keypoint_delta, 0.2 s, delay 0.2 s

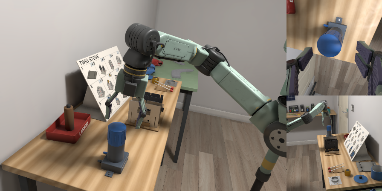R -29 327 535, -14 99 1, 99 14 -7, 85. Camera 514, 4 41 91, 100 -10 0

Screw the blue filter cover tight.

R576503497438445503418509503
